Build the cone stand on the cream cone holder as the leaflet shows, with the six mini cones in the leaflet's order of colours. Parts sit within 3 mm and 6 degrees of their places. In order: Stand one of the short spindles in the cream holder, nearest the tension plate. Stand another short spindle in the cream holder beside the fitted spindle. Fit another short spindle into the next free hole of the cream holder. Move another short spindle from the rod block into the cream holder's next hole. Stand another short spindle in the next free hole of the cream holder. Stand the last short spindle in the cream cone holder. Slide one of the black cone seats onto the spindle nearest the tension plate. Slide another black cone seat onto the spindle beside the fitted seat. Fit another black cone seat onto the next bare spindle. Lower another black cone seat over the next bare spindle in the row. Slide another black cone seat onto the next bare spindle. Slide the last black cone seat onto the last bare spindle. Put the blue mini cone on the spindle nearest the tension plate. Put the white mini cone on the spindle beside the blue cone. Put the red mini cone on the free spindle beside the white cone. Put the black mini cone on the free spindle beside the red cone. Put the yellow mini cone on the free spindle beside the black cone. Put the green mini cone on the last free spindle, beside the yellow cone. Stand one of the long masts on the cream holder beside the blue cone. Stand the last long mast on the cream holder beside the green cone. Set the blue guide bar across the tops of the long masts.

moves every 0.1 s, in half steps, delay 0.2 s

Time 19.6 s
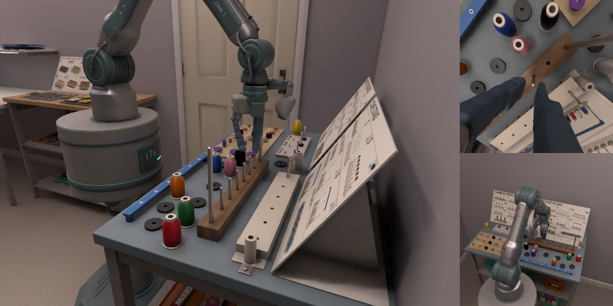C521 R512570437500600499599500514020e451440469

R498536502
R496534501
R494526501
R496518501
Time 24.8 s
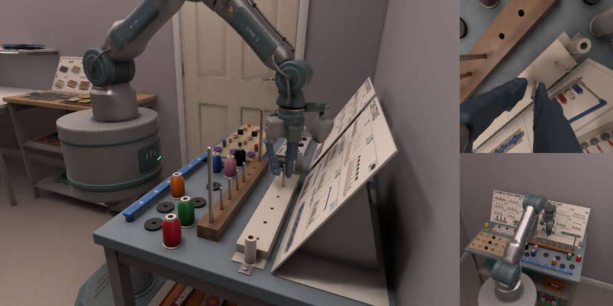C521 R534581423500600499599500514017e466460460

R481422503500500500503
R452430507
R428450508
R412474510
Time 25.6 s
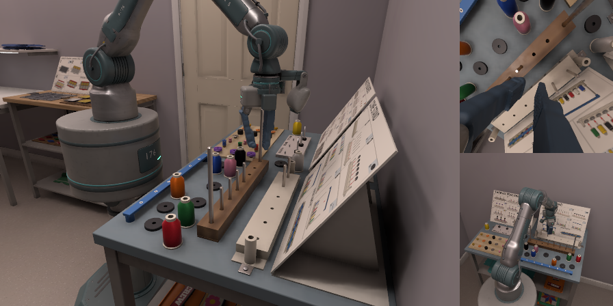C521 R515564425501600499599499514020e450442465

R490522503
hold
hold
R498496502
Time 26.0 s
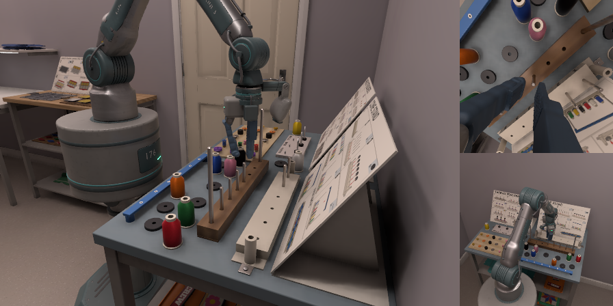C521 R507570426500600500599500514020e449441464

hold
R498504502
R498512502
R498522502
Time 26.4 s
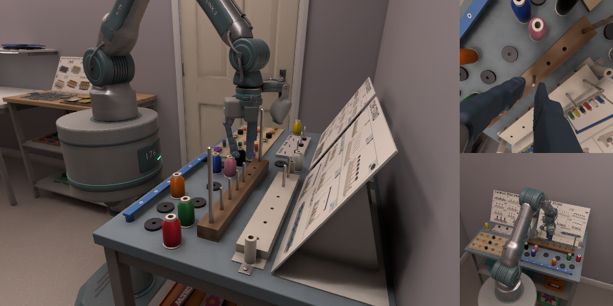C521 R507570426500600500599500514020e449441464

R498532502
R498536502
R496530501
R494522501
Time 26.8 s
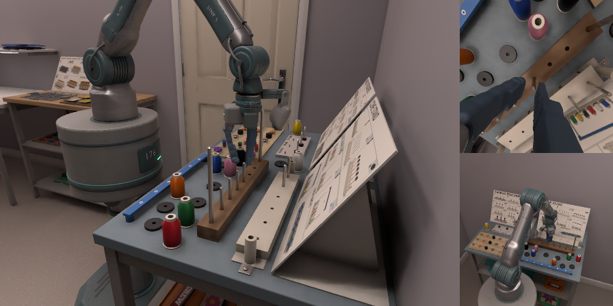C521 R507575426500600500599500514020e451443462

R496514501
R498508502
hold
hold
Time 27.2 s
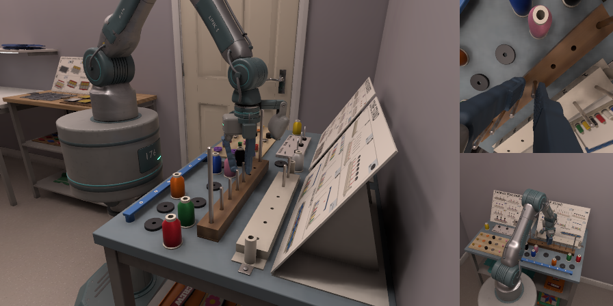C521 R507581425500600500599500514020e453446460

R498496502498500500479
hold
hold
R500498502
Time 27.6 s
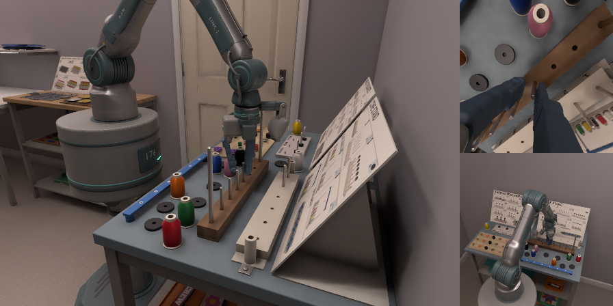C521 R507582425500600499599500514020e453446460

hold
hold
hold
hold
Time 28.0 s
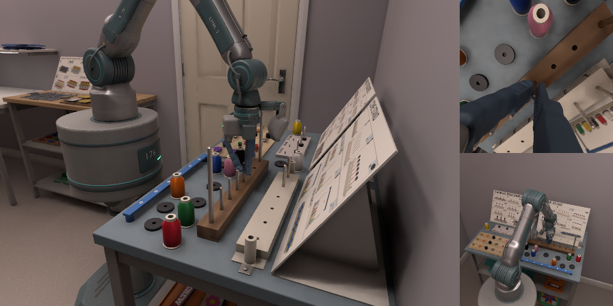C521 R507582425500600499599500514006e453446461

R500484502
R500472502
R497458504
R500452500
R518446486
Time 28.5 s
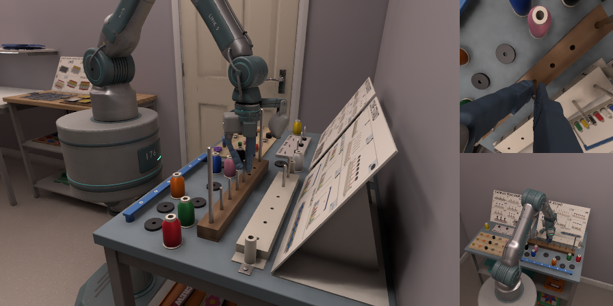C521 R507579425500600499599500514006e452445461

R541450469
R561468452
R573492444
R572514446
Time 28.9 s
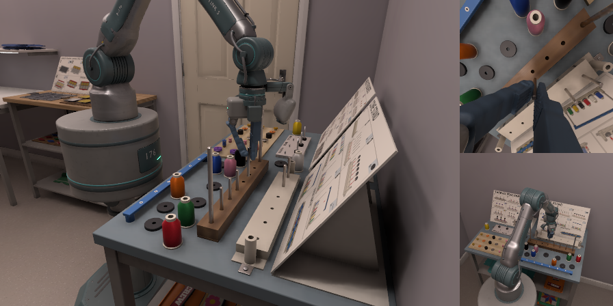C521 R511568422500600499599500514006e450443462

R561526454
R536530473
R513528492
R500514502
